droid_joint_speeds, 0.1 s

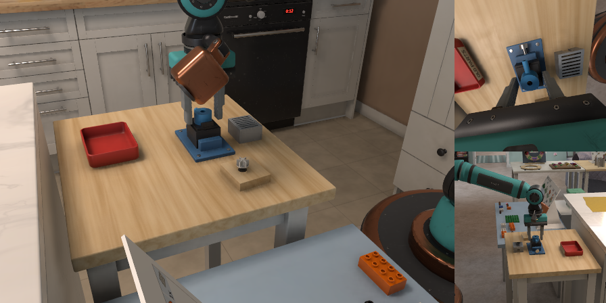R joints 12 9 98 0 73 -105, 725 -139 63, 0 0 -100, -100 -6 0, 50. Camera 927 533 378, -31 -82 -49, -94 35 1

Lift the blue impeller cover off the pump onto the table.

[0.00, 0.00, 0.00, 0.00, 0.00, 0.00, 0.84]
